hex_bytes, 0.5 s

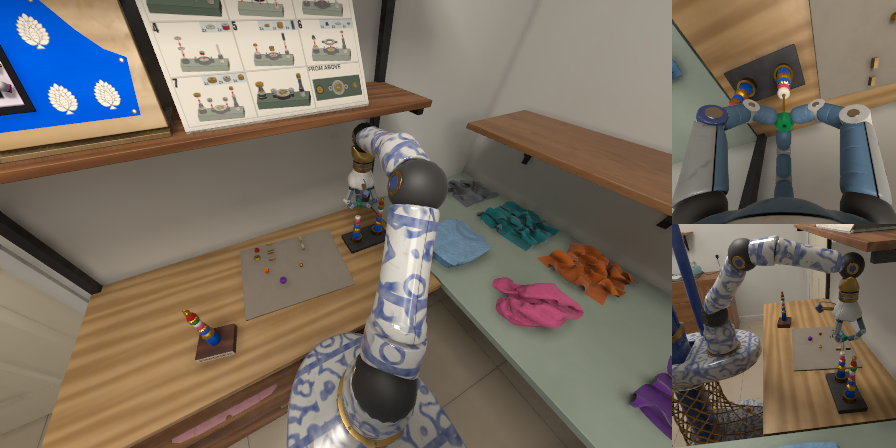R 83 516 635, 0 100 0, -90 0 43, 18, tips 0 -17 132, 15 8 132, -15 8 132. Base. Camera 1501, 0 69 72, 100 0 0

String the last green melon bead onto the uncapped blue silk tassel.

80E7F286D800800800FA6800800800800800800800800800800800800
